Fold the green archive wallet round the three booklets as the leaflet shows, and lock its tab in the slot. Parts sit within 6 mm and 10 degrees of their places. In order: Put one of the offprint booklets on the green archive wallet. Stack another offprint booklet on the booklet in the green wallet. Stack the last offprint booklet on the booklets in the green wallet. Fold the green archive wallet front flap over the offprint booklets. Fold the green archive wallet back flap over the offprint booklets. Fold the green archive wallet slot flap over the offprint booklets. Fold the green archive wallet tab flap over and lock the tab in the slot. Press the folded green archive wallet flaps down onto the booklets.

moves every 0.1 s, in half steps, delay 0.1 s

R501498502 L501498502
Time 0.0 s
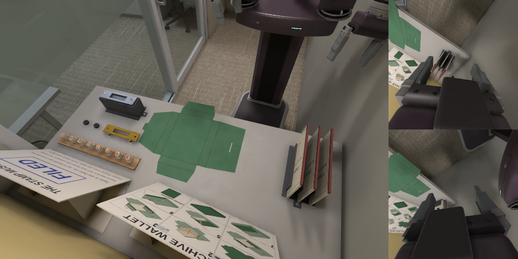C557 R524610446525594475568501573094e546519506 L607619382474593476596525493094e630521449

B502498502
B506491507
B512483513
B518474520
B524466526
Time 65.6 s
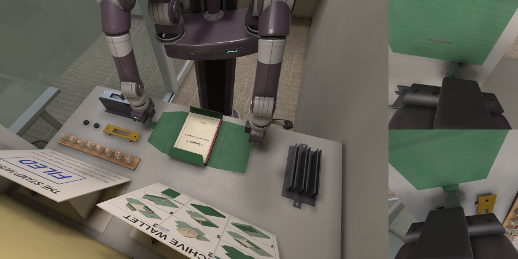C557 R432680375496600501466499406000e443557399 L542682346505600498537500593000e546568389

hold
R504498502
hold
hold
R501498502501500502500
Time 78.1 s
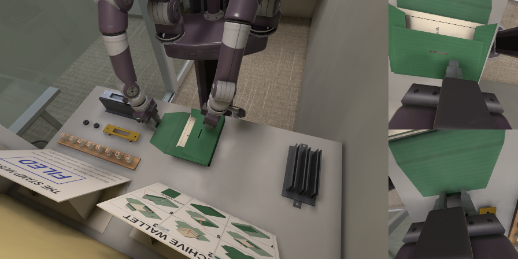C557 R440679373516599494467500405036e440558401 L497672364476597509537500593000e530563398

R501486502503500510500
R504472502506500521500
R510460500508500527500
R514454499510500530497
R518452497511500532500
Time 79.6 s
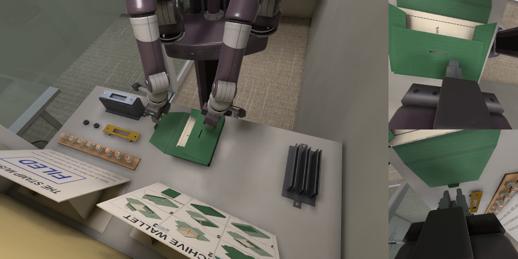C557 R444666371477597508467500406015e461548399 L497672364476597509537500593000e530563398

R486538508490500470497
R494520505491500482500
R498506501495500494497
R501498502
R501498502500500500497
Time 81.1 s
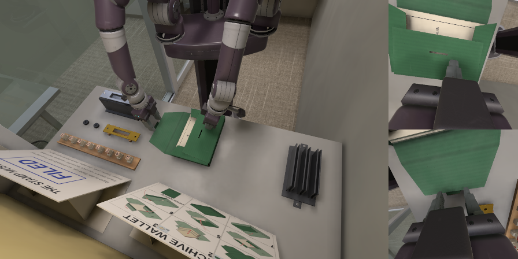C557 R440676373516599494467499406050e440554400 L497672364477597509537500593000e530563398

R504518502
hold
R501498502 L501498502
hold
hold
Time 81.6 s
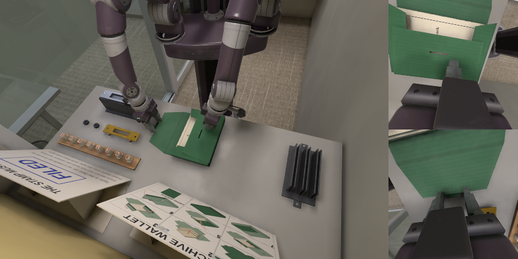C557 R440680372516599494467500406050e439557399 L497672364476597509537500593000e530563398

R501498502500500500496
hold
hold
R502498503500500500496
hold
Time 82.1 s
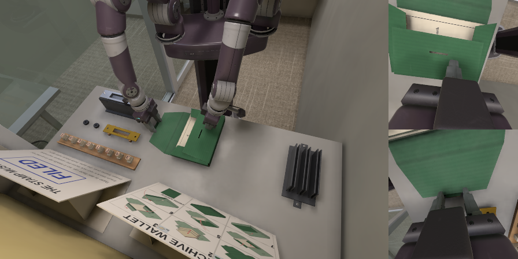C557 R440680372516599494467500406042e439557399 L497672364477597509537500593000e530563398

R501498502500500500496
hold
R501498502500500500496
hold
R501498502498500501496
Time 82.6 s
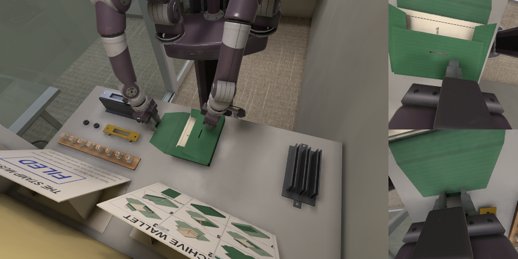C557 R440679373516598494467500406036e439557399 L497672364477597509537500593000e530563398

hold
R501500502500500500496
hold
R501500502500500500505
hold
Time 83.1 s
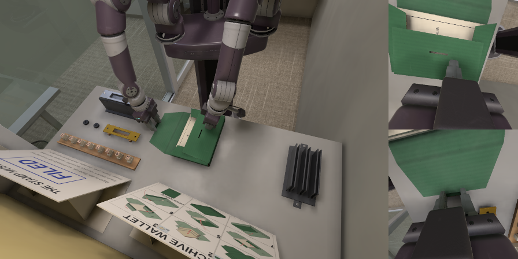C557 R440679373516598494467500406035e439557399 L497672364476597509537500593000e530563398

hold
R503502500500500500509
R504500502502500503500
R504482502506500515500
R507460502510500527500
R514446499510500533497
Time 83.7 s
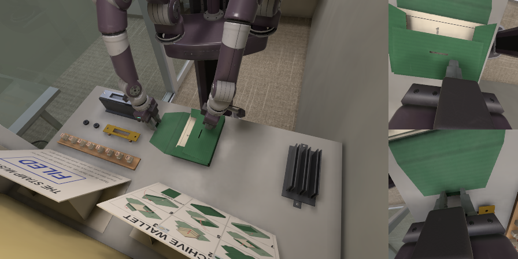C557 R440678373512599496467500406034e441556397 L497672364477597509537500593000e530563398

R519440496511498534500
R524440492512498536500
R526446491512500536497
R518468494508500524500
R507488500503500510497
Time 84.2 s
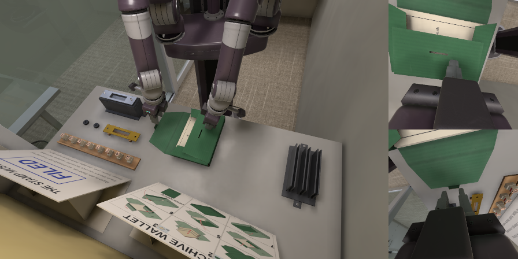C557 R446663370481598506468500405028e457545398 L497672364476597509537500593000e530563398

hold
R500498503500500500497
hold
R501498502500500500497
hold
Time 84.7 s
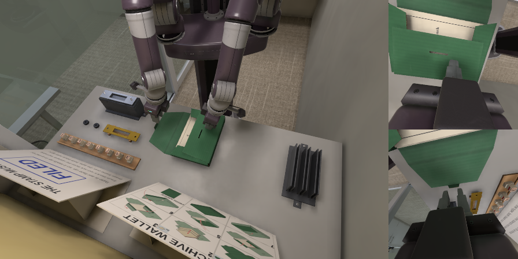C557 R446663371479597507467500405019e459545399 L497672364477597509537500593000e530562398

R501498502500500500497
hold
R501498502500500500497
hold
R501498502498500501497
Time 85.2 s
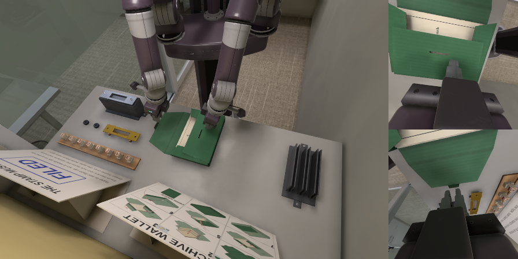C557 R446663370479597507467500405013e459545399 L497672364476597509537500593000e530563398

hold
R501498502500500500497
hold
R506500501499500498495
R527500492497500492500
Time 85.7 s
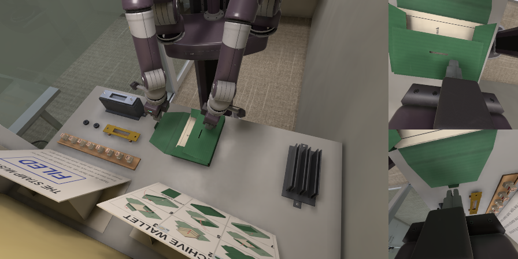C557 R446663370479597507467500405000e460545399 L497672364476597509537500593000e530563398

R551500484496502485500
R568500477494502475500
R576502475489500466500
R578508474487500462500
R576512475487500462500 L501498502500498500500
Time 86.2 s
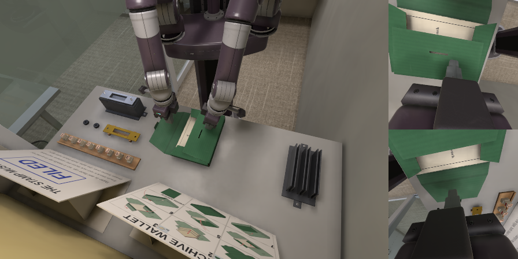C557 R461664365498600501467500406000e462545398 L497672364476597509537500593000e530562398

R574516475486500461500
R569518475486500461500
R559520478487500462500
R547518482489500466500 L501500502
R529516488492502479500
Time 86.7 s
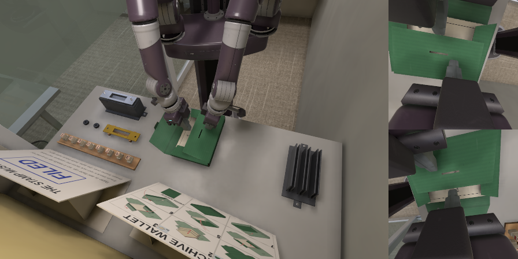C557 R478669359529595490467500405000e461551396 L497672364476597509536500593000e530562398

R514514495496502491500 L501498502
R506508501498500497500 L506492501
L513486498
L533488490500498503500
L551496484
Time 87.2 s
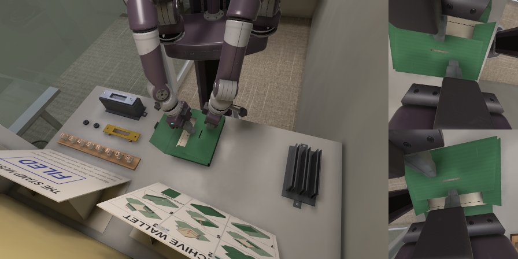C557 R480671358535593488467500406000e460555395 L499671363476597509536500593000e531561398

L549506486501500502500
L533514490
L515516496
R498496501 L506512501
R491478504501500504500
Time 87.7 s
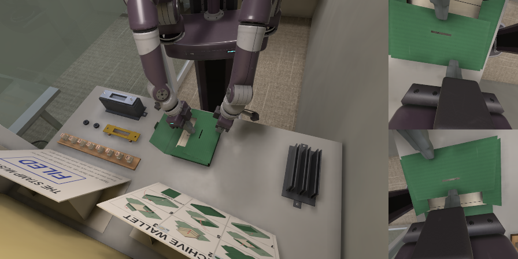C557 R480671358535593488467500406000e460555395 L507673360475596510536500593000e536563395

R478460511503500508500
R455460524505500514500
R432468539507500520500
R414482549508500524500
R408496554508500524500
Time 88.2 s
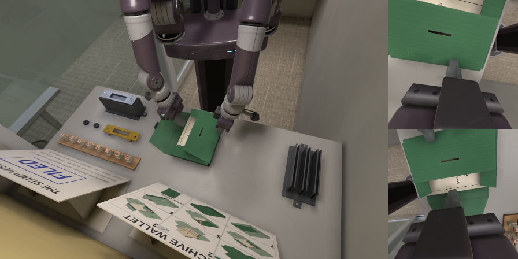C557 R471664362527596490467500406000e458547400 L507673360475596509535500594000e536563395

R406510558508500524500
R406516561509500526500
R412522559509500526500
R421530555509500526500
R440536543508500521500
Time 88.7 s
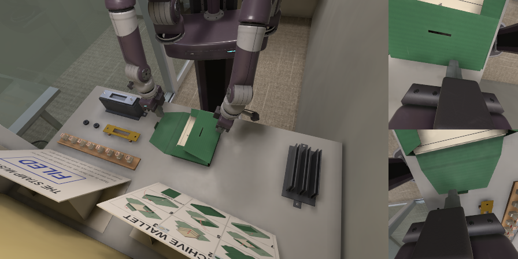C557 R446667378505600498467500406000e449544402 L507673360475596509535500594000e536563395

R462536529505500516500 L500504503
R481522514503500510500
R494506505
hold
hold
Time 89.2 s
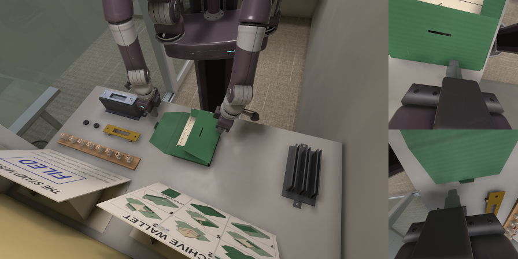C557 R438673383496600502467500406000e446549399 L507673360475596509535500593000e536563395

hold
hold
R501518502
R501538502
R501542502
R501530502
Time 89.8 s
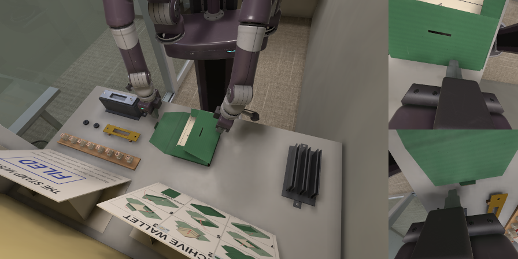C557 R438677383495600502467500406000e446552397 L507673360475596509535500593000e536563395

R506516501
R509504498
R515504496
R518504497
R514504499
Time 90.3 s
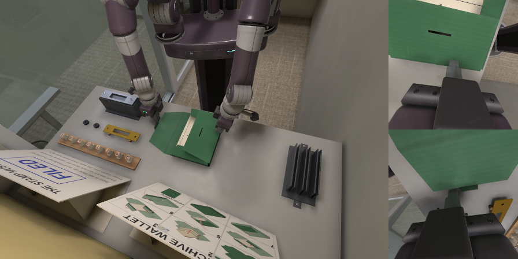C557 R439681382495600501466500406000e446556396 L507673360475596509536500593000e536563395

hold
hold
R508504497
R511504494500498500500
R512494493501498504500
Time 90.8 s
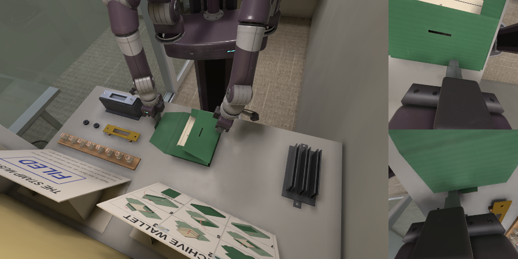C557 R440681382495600502466500406000e447556396 L507673360475596509536500593000e536563395

R511484494503500510500
R510474497507500520500
R507468500509500528500
R508470497509500528500
R508472497508500527500
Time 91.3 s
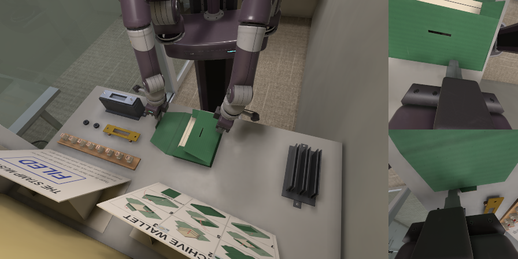C557 R442676381479597508467500406000e455554400 L507673359475596509535500594000e537563395

R504478499507500522500
R504482499507500520500
R507484500507500520500
R507482500506498521500
R507484500506498518500
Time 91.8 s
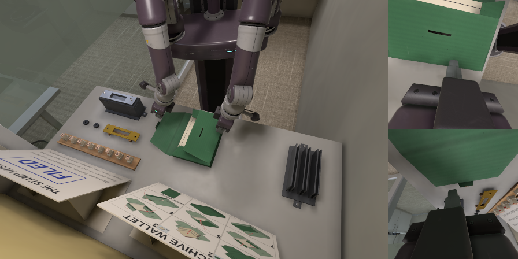C557 R444671380462592514467500406000e464555400 L507673359475596509535500594000e536563395

R503488500504500512500
R486502505498502494500
R474518512491500474500
R471530514487500462500
R478534511487500460500
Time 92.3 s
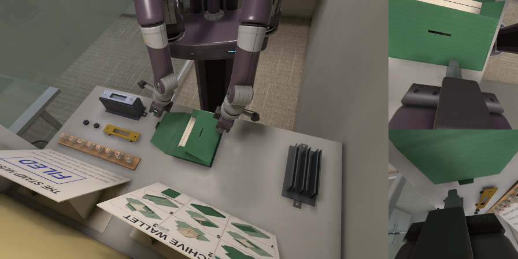C557 R441672381465593512467500406000e463554400 L507673359475596509535500594000e536563395

R489536506487500460500
R497532502488500464500
R498518501490500477500
R498506501
hold
